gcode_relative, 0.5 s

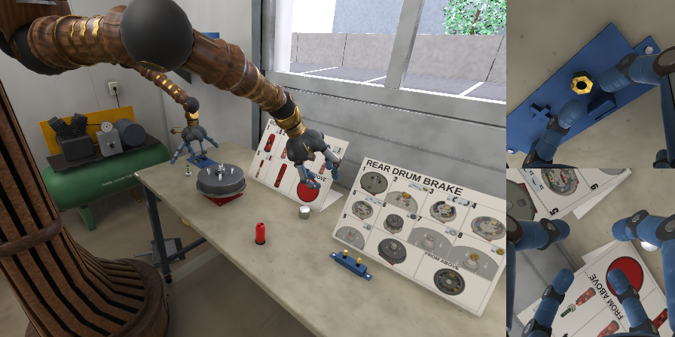R 663 -727 221, 42 -35 -84, 1 93 -38, 68, tips 0 -44 179, 44 0 178, 0 44 179, -43 0 178. L 648 41 32, 0 0 -100, -5 100 0, 31, tips 0 26 163, 146 0 158, 0 -25 162, -146 0 158. Base. Camera -39 -1125 653, 61 64 -47, 72 -69 0

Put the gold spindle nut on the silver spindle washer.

T1 G91 G1 X0.0 Y0.0 Z0.0 A0.0 B0.0 C0.0 S68.1
T2 G91 G1 X-4.8 Y-9.4 Z-16.9 A0.1 B0.2 C-1.8 S31.5
